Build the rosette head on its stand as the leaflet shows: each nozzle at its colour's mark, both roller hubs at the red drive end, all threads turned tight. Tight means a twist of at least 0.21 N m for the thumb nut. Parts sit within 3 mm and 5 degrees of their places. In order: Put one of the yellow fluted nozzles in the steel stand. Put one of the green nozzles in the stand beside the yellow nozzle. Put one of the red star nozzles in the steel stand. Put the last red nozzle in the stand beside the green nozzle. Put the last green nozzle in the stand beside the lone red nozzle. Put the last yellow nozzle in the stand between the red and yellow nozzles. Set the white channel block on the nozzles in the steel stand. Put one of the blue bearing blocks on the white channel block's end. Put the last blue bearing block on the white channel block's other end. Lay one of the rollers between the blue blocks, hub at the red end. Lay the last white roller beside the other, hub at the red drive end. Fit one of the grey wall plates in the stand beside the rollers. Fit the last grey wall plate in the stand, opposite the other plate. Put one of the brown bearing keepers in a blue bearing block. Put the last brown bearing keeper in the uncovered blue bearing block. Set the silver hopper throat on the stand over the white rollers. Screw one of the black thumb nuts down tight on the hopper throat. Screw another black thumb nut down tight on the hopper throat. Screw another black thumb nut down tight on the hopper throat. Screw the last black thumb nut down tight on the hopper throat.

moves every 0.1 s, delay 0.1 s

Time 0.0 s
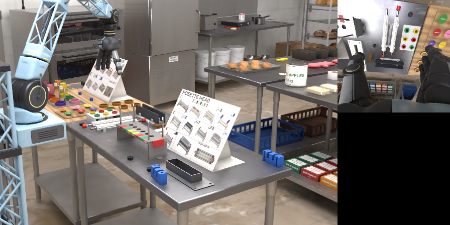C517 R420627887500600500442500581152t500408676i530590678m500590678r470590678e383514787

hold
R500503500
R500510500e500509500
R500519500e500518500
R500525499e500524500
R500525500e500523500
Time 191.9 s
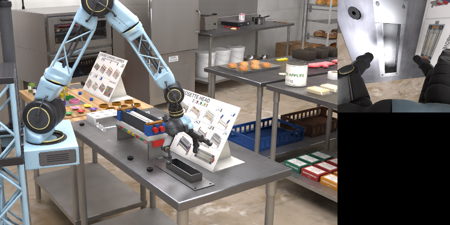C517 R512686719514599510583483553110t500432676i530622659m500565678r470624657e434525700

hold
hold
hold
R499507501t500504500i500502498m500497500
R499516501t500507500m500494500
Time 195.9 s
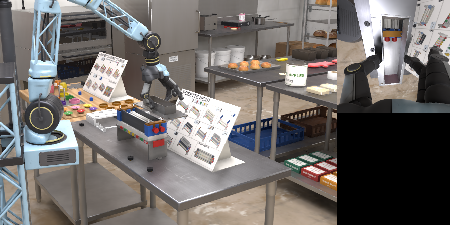C517 R483639766515599509583483553049t500460675i530603674m500533677r470596675e387510712

R463508562
R464511559
R468513552
R473512544
R480509532
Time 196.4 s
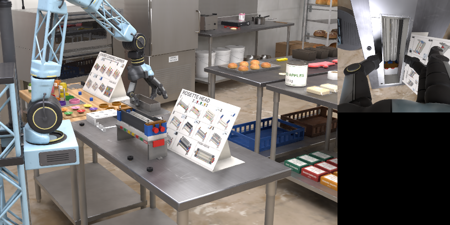C517 R467646795515599509583483553049t500460675i530603674m500533677r470594676e393511718

R487507521
R493504511
hold
hold
hold
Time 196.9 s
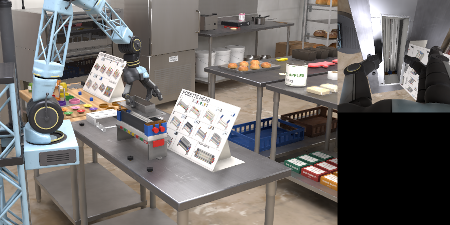C517 R464649801514599509583483553049t500460675i530603674m500533677r470594676e397512720

R499497499
hold
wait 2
R499496499
hold
hold
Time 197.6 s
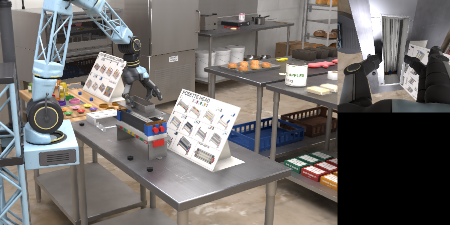C517 R463649801514599509583483553049t500460675i530603674m500533677r470594676e396512720

hold
hold
R501496500499500502500
R502497501497500503500
R502499501
R500502501
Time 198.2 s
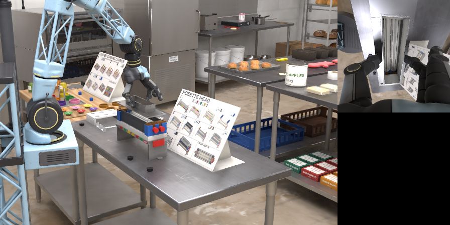C517 R464649801512599507583487553049t500460675i530603674m500533677r470594676e399513721

R499502500
R499502500
R500503499
R499503499
R499503499
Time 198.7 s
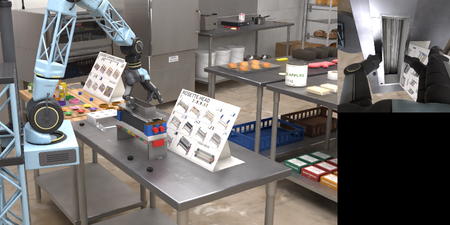C517 R464652801512599507583486553049t500460675i530603674m500533677r470594676e401513722

R500496499
hold
R500497500
hold
hold
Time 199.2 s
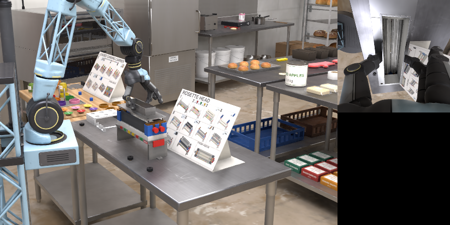C517 R464652801512599507584487553049t500460675i530603674m500533677r470594676e401513722

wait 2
R500497499
R501498498
hold
R501497500
hold
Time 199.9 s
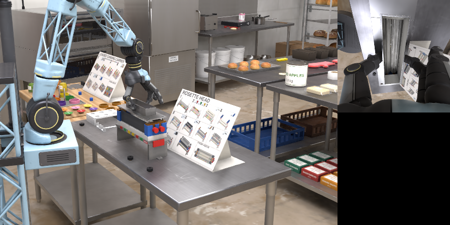C517 R464652801512599507583486553049t500460675i530603674m500533677r470594676e401513722

R500496502
R499497502
R498497502
R497497500
R497496500
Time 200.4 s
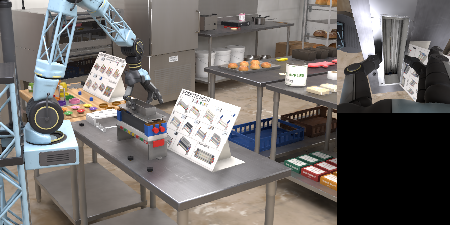C517 R464652801512599507583487553049t500460675i530603674m500533677r470594676e401513722

R497496499
R497497498
R498497498
R500497498
R502496498
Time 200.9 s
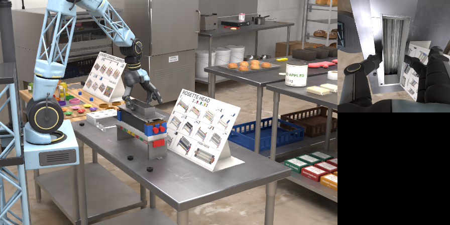C517 R463652801512599507584486553049t500460675i530603674m500533677r470594676e401513722

R502497499
hold
R499497501
R499498501
R499501501
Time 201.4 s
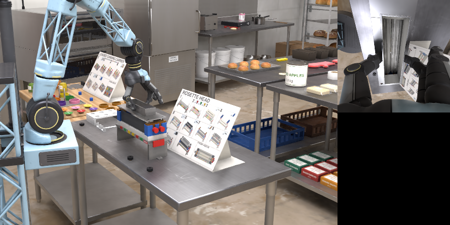C517 R464653801512599507583486553049t500460675i530603674m500533677r470594676e401513722

R499503500
R499503499
R499502499
R499502500
R500500500
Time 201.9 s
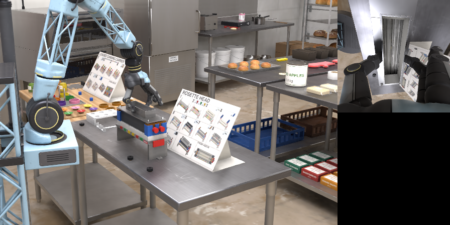C517 R464656801512599507583487553049t500460675i530603674m500533677r470594676e403514723

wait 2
R499497500
hold
R500500500t500516496i500503498m500479494
R500501500t500501500i500501500m500498500
Rt500499500m500501500
R500500500
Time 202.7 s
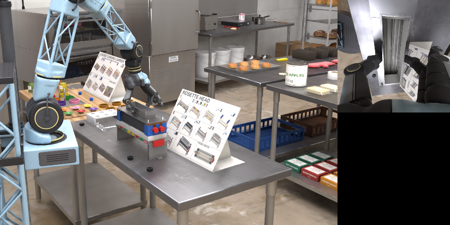C517 R464656801512599507583486553052t500459675i530602674m500534677r470594676e404514723

R500496500t500499500
R500487500i500498501m500501500
R500477501t500496500i500503498m500505500r500506497
R499471505t500494500i500513491m500508500r500516491
R498473516499499501500t500494500i500518488m500507501r500520489
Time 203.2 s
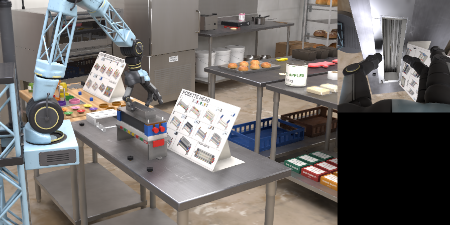C517 R464650801512599507583486553058t500456676i530603673m500538677r470597675e399513721

R497479534t500497500i500517488r500520488
R495487551499499502500t500501500i500511491r500516489
R494494563499499503500r500510492
R493502567498499503500i500504496r500506495
R493510568499499502500
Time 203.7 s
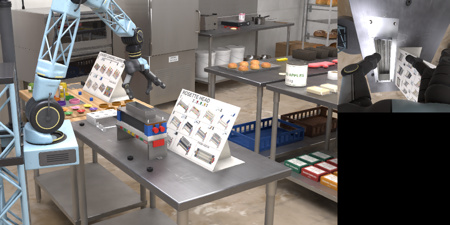C517 R462642823509599505583490555066t500453676i530623659m500543678r470622660e411517732

R493518566499499502500r500502498
R493526563499499503500
R494535557499498503500
R495545551499498502500e530536547
R496552542500499502500
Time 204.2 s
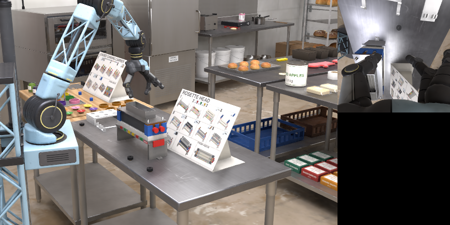C517 R459654854503600501582496557066t500454676i530624657m500543678r470624657e428534757

R497560532500499502500
R498562522500499502500
R498559513500499501500
R500549506
R500536501501500500500
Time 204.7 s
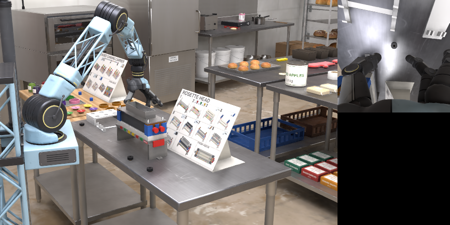C517 R457684867500600499581501558066t500454676i530624657m500543678r470624657e437551775

R500521500
R500509499
hold
hold
hold
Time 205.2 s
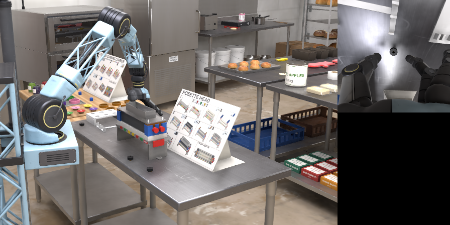C517 R457691868500600500581500558066t500454676i530624657m500543678r470624657e438553777

hold
R500506499t500503500m500497500
R500512499t500507500m500493500
R500520499t500510500m500490500
R500522500t500501500m500498500
